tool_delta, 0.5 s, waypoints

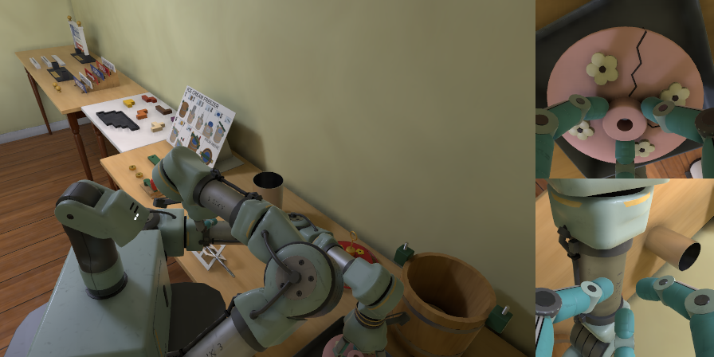R -106 530 643, 15 82 56, 39 -56 73, 23, tips 0 -20 147, 17 10 146, -17 10 147. L 221 780 443, 0 100 0, 69 0 -72, 33, tips 0 24 146, 21 -12 146, -22 -12 147. Base. Camera 869, 1 56 83, 100 -2 0

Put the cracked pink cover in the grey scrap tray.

R500500500500500500501t500500500i500500500m500500500 L496497552500500500485t500497499i496502499m505503498 B500500500
